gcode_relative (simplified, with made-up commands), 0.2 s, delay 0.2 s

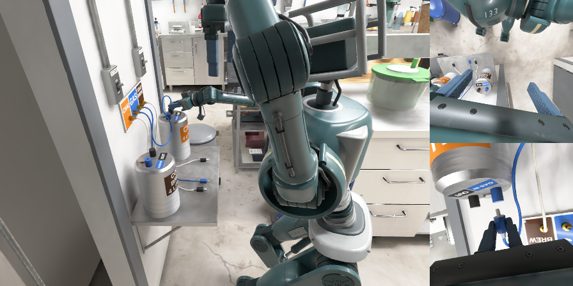R 668 -283 312, 94 1 -33, -2 100 -2, 20. L 259 127 635, 0 0 -100, 0 100 0, 110. Base. Camera 55 682 785, 33 -79 -52, -93 -37 -2

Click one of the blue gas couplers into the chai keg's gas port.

T1 G91 G1 X4.6 Y-0.7 Z-0.5 A0.2 B-1.8 C-0.2 S0.3
